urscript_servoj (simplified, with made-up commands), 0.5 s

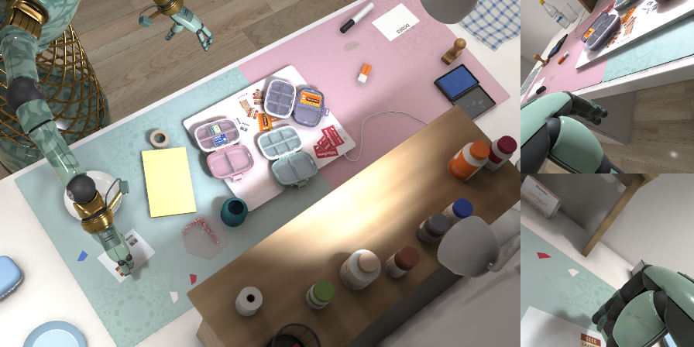R joints 143 57 -15 53 -45 -14 27, 428 -624 34, 32 -15 -94, 54 -78 31, 0, tips 18 37 68, 15 38 104, 5 36 62. L joints 130 3 58 98 89 58 -85, 428 -20 23, 0 0 -100, -100 0 0, 81, tips 13 10 103, 18 -89 104, 3 -89 105. Torso joints 448. Camera 534 -1010 1363, 9 44 -89, 97 15 17
right: servoj([2.4904, 0.9988, -0.2683, 0.9266, -0.7828, -0.2422, 0.4745])
right: rq_move(255)
right: set_thumb([0.018, 0.037, 0.068])
right: set_index([0.015, 0.038, 0.104])
right: set_middle([0.005, 0.036, 0.062])
left: servoj([2.2742, 0.0438, 1.0173, 1.7047, 1.5538, 1.0171, -1.4908])
left: rq_move(0)
left: set_thumb([0.013, 0.010, 0.103])
left: set_index([0.018, -0.089, 0.104])
left: set_middle([0.003, -0.089, 0.105])
set_torso([0.448])

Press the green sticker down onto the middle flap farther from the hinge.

right: servoj([2.9821, 0.8115, -0.6899, 1.1794, -0.4744, -0.4363, 0.2026])
right: set_index([0.014, 0.040, 0.104])
left: servoj([2.2744, 0.0462, 1.0170, 1.7056, 1.5535, 1.0161, -1.4920])
